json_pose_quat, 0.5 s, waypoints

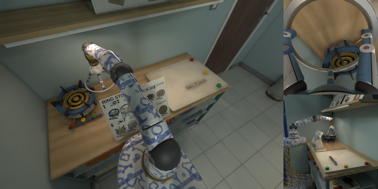R 689 104 973, -2 3 -100, -53 85 3, 142, tips 0 -94 138, 80 46 143, -78 45 145. Base. Camera 8 117 1601, 55 -28 -79, -46 -89 0
{"arm": {"position": [0.689, 0.104, 0.973], "rotation": [0.008, 0.275, -0.961, -0.016], "gripper": 0.142, "thumb": [0.000, -0.094, 0.138], "index": [0.080, 0.046, 0.143], "middle": [-0.078, 0.045, 0.145]}, "base": [0.000, 0.000, 0.000]}

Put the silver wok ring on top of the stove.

{"arm": {"position": [0.689, 0.103, 0.975], "thumb": [0.000, -0.116, 0.123], "index": [0.097, 0.057, 0.118], "middle": [-0.096, 0.057, 0.118]}, "base": [0.001, 0.020, 0.000]}
